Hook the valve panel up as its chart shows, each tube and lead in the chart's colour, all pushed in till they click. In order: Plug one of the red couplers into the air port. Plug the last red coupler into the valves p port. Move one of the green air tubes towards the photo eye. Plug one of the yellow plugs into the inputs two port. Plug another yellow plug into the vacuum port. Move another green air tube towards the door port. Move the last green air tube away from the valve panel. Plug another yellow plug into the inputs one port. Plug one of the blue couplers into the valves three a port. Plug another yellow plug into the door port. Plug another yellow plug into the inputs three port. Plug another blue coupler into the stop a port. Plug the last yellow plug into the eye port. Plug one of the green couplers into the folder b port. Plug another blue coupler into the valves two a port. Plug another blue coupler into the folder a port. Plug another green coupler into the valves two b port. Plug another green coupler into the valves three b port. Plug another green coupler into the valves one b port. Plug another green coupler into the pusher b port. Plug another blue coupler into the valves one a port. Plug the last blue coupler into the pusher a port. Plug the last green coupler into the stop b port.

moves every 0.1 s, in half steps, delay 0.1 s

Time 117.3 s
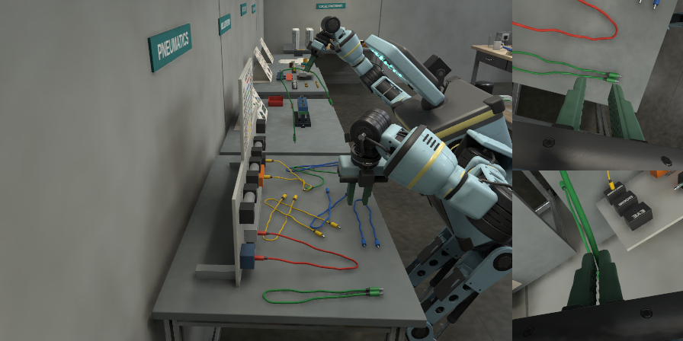C524 R557585711454588490471474408006e632596715 L562623478500597524600500498026e623607435

R538512430490504497500
R534524434492502496500
R529534444494502496500
R520552461496502494500
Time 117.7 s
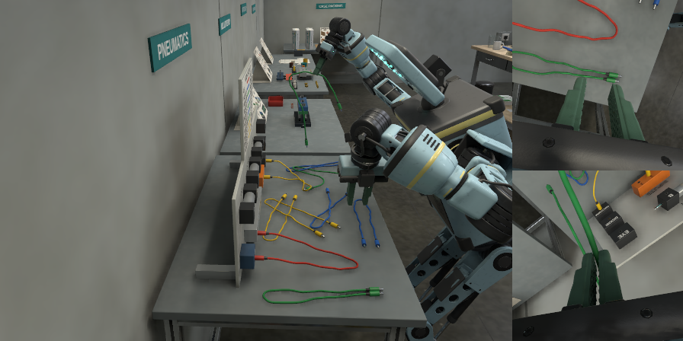C524 R565587697455588486468469411006e636599717 L562623478500597524600500498026e623607435

R513568475500500492500e531526512
R509580485504498492500e533526512
R507580490506498494500
R505576490506498494500
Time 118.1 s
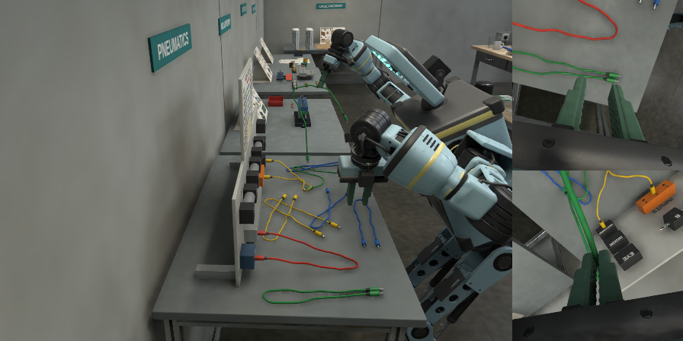C524 R568601691460590486466471411006e642605719 L562623478500597524600500498026e623608435

R506570492506500494500
R504550496504500496500
R502530498
R502512498
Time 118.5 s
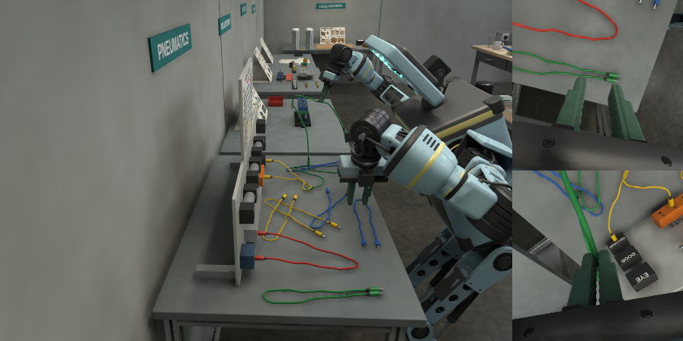C524 R569616689463592490465476409006e647609721 L562623478500597524600500498026e623607435

hold
R500500500
hold
hold
